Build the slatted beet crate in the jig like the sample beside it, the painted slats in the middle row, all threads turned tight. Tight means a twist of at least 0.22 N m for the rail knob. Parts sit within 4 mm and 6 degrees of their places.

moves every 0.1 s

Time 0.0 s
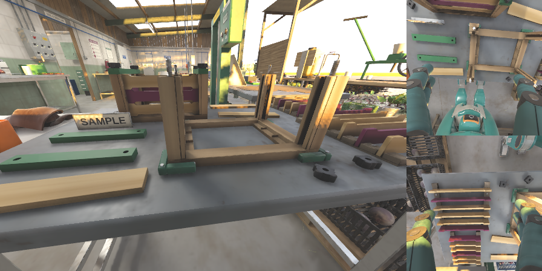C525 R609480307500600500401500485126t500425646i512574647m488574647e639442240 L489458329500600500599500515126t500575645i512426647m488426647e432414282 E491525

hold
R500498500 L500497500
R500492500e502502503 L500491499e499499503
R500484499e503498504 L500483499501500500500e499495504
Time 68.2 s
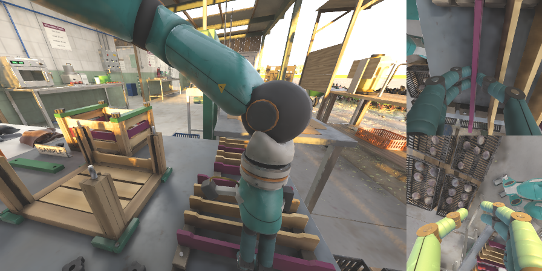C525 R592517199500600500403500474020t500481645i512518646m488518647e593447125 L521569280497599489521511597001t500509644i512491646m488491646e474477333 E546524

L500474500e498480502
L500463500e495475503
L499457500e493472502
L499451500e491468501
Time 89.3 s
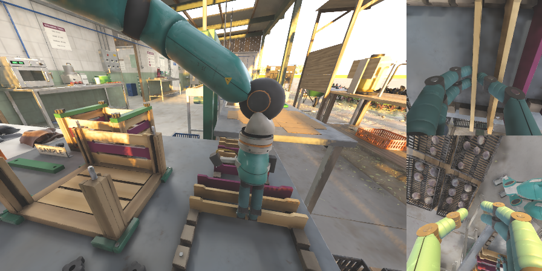C525 R592517199500600500403500474020t500481645i512518646m488518647e593447125 L525569300498599489521511597005t500512646i512490647m488490648e469472334 E546524

Lt500489494i500508496m500510495
Lt500477487i500516491m500518490
L500495500t500468480i500523487m500525486
L500484500
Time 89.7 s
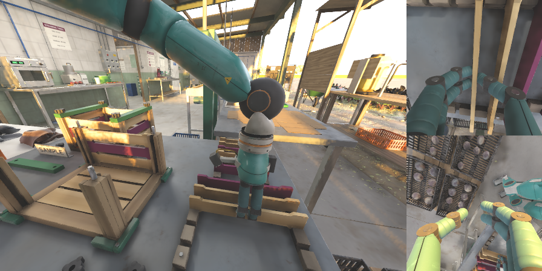C525 R592517199500600500403500474020t500481645i512518646m488518647e593447125 L525568300498599489521511597002t500511645i512492646m488492646e469471334 E546524

L500472500
L500463499t500470482
L500457498500501500500
L501451496500503500500
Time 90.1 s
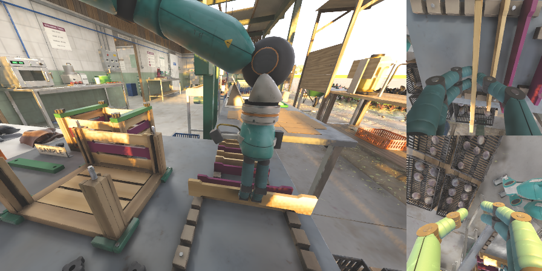C525 R592517199500600500403500474020t500481645i512518646m488518647e593447125 L525553300498599489521511597001t500510645i512492646m488492646e465463335 E546524

L502453494500505500500e497472498
L502463491500507501500e502477497
L503468486500510501500
L506462482500514500500
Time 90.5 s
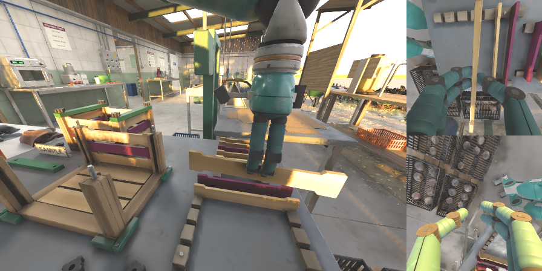C525 R592516199500600500403500474020t500481645i512518646m488518647e593447125 L526535296497599490532511594001t500510645i512492646m488492646e465452334 E546524

L506460480500516500500
L505464482500514500500
L504474487500510500500
L502488494
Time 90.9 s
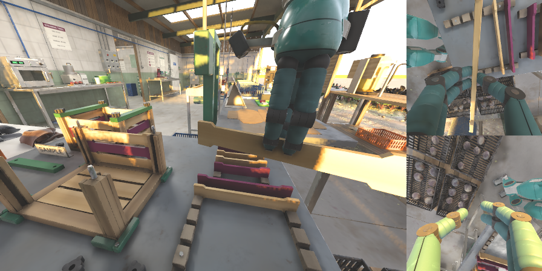C525 R592516199500600500403500474020t500481645i512518646m488518647e593447125 L528520289495599491550510586001t500510645i512492646m488492646e468445331 E546524

hold
hold
hold
hold
B500501502
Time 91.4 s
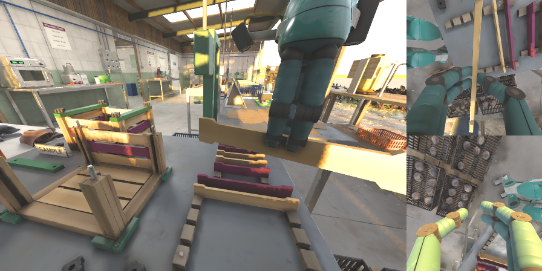C525 R592516199500600500403500474020t500481645i512518646m488518647e593447125 L528519288495599491551510585001t500510645i512492646m488492646e469445331 E546524

B501502507
B501504516
B502507526
B502510535
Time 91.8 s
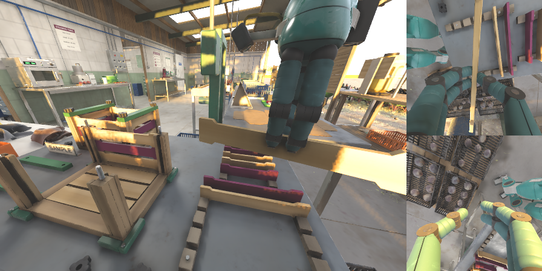C525 R592516199500600500403500474020t500481645i512518646m488518647e593447126 L528519288495599491551510586001t500510645i512492646m488492646e469445332 E546524

B503512543
B503513550
B503515557
B503517563
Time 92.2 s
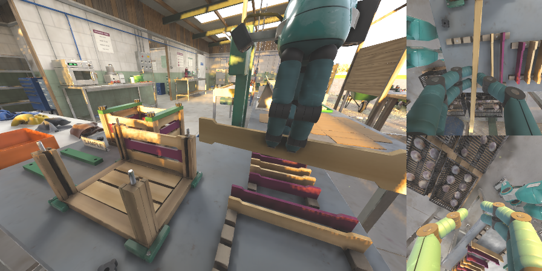C525 R592516199500600500403500474020t500481645i512518646m488518647e593447125 L528519288495599491551510586001t500510645i512492646m488492646e468445331 E546524

B504519568
B504520573
B504521577
B504522579
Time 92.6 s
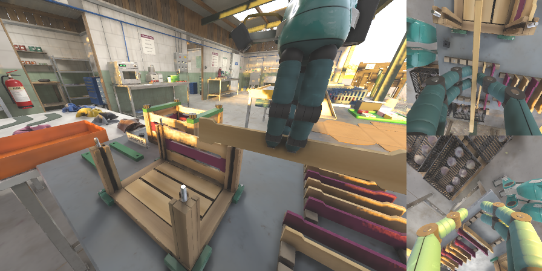C525 R592516199500600500403500474020t500481645i512518646m488518647e593447125 L528519288495599491551510586001t500510645i512492646m488492646e468445331 E546524

B505522580
B504522581
B504522580
B504521578
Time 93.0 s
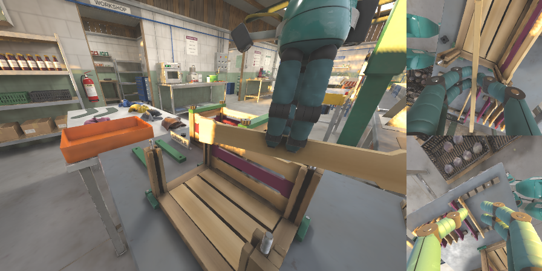C525 R592516199500600500403500474020t500481645i512518646m488518647e593447125 L528519288495599491551510586001t500510645i512492646m488492646e468445331 E546524

B504520575
B504519572
B504518567
L500500500500500501500 B504517561
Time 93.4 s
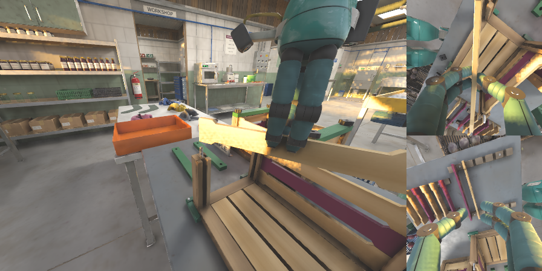C525 R592516199500600500403500474020t500481645i512518646m488518647e594447125 L528519288495599491551510586001t500510645i512492646m488492646e469445331 E546524

B503515554
B503513547
B502511540
B502509532
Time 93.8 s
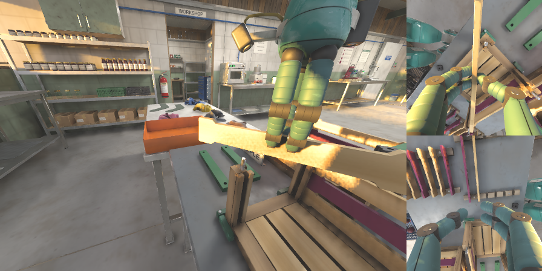C525 R592516199500600500403500474020t500481645i512518646m488518647e594447125 L528519288494599491551511586001t500510645i512492646m488492646e469445331 E546524

B502506523
B501503514
hold
hold
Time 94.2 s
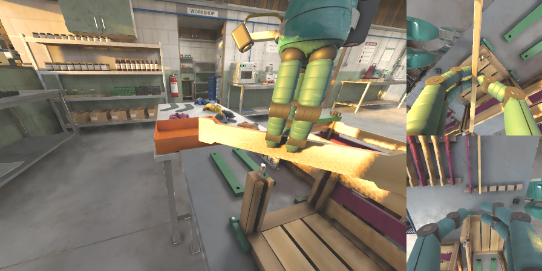C525 R592516199500600500403500474020t500481645i512518646m488518647e594447125 L528519288494599491551511586001t500510645i512492646m488492646e469445331 E546524

hold
hold
hold
E490502
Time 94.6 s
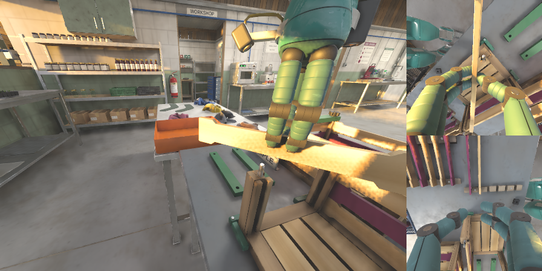C525 R592516199500600500403500474020t500481645i512518646m488518647e593447125 L528519288494599491551511586001t500510645i512492646m488492646e469445331 E546524

E466509
E433518
E401527
E378533
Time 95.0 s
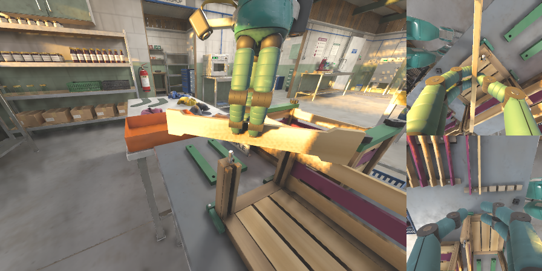C528 R596515221500600500412500452020t500481645i512518646m488518647e614445150 L513518293496599490529511595001t500510645i512492646m488492646e445443321 E533528

E370535
E377534
E399528
E433518
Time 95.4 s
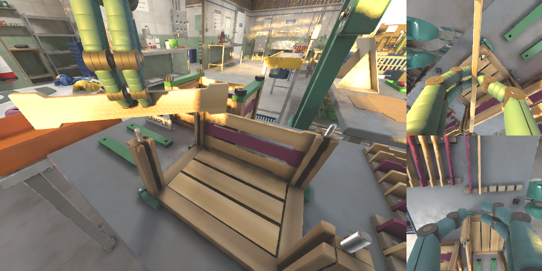C537 R585511270500600500449500414020t500481645i512518646m488518647e637442219 L477514291502599489477511597001t500510645i512492646m488492646e404440280 E502536

hold
hold
hold
hold
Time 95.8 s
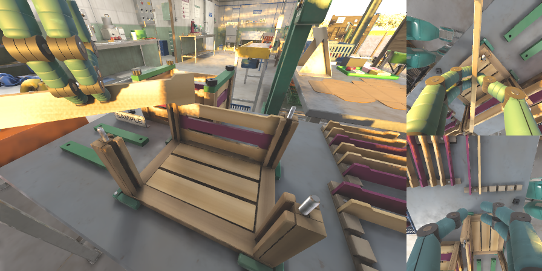C538 R579510281500600500459500409020t500481645i512518646m488518647e637441235 L469514288503599490465511593001t500510645i512492646m488492646e398439268 E495538

hold
hold
L507496497500506500500
L515493493500513500500
L520495491500516500500
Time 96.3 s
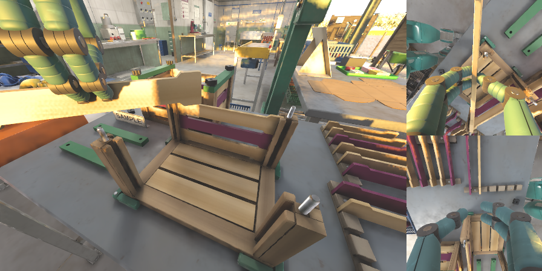C538 R579510281500600500460500409020t500481645i512518646m488518647e637441236 L472512286503599490474511596001t500510645i512492646m488492646e401439270 E495538

L521498490500518500500t500471483i500524487
L521500490500518500500
L521500491500518500500
L521500491500518500500
